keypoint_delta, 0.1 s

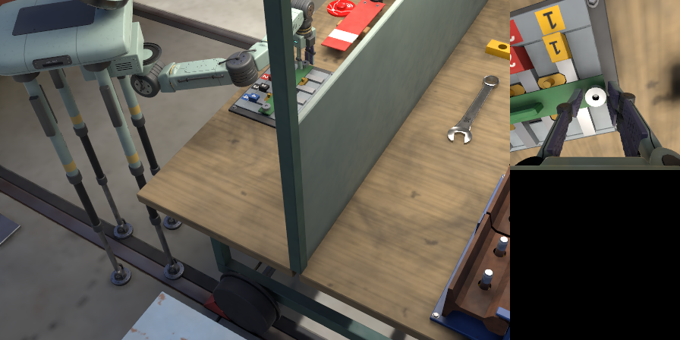R 55 1447 1934, 0 100 1, 74 -1 67, 40. Base. Camera 1507, -7 73 68, 100 10 0

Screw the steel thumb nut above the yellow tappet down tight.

R500500500524500484476500516
